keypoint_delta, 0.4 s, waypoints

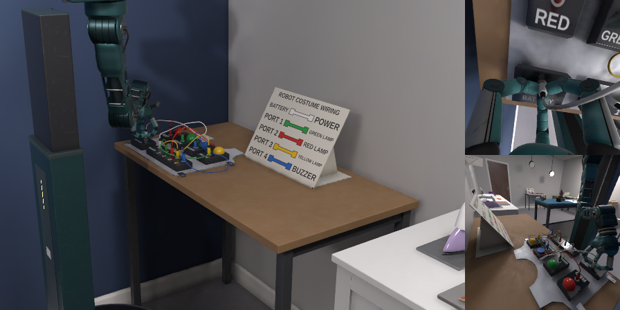R -360 785 2477, 10 99 5, 29 2 -96, 7, tips 0 -14 136, 12 7 136, -6 3 132. Base. Camera 825, 0 33 94, 100 0 0

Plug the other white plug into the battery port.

R497506498506499494502499507t500511492i486490489m509494493 B500500500
